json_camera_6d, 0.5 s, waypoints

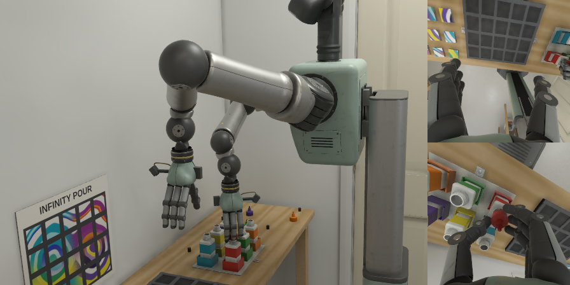R 63 303 1614, 6 98 18, 8 18 -98, 27, tips 0 -22 144, 23 16 145, 0 23 146, -23 17 145. L -77 191 1310, 4 98 20, 37 -20 91, 126, tips 0 76 145, 23 -74 147, 0 -74 147, -23 -74 147. Base. Camera 1575, -4 -98 -20
{"right": {"position": [0.063, 0.303, 1.614], "rotation": [0.995, -0.070, 0.072, 0.084, 0.176, -0.981], "gripper": 0.027, "thumb": [0.000, -0.022, 0.144], "index": [0.023, 0.016, 0.145], "middle": [0.000, 0.023, 0.146], "ring": [-0.023, 0.017, 0.145]}, "left": {"position": [-0.077, 0.191, 1.310], "rotation": [-0.928, -0.036, 0.372, 0.371, -0.204, 0.906], "gripper": 0.126, "thumb": [0.000, 0.076, 0.145], "index": [0.023, -0.074, 0.147], "middle": [0.000, -0.074, 0.147], "ring": [-0.023, -0.074, 0.147]}, "base": [0.000, 0.000, 0.000]}

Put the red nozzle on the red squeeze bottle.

{"right": {"position": [0.066, 0.303, 1.613], "rotation": [0.557, 0.138, -0.819, -0.830, 0.138, -0.541], "gripper": 0.013, "thumb": [0.000, -0.016, 0.142], "index": [0.023, 0.016, 0.145], "middle": [0.000, 0.015, 0.144], "ring": [-0.023, 0.018, 0.145]}, "left": {"position": [-0.077, 0.191, 1.310], "rotation": [-0.928, -0.036, 0.371, 0.371, -0.204, 0.906], "gripper": 0.126, "thumb": [0.000, 0.076, 0.145], "index": [0.023, -0.074, 0.147], "middle": [0.000, -0.074, 0.147], "ring": [-0.023, -0.074, 0.147]}, "base": [0.000, 0.000, 0.000]}
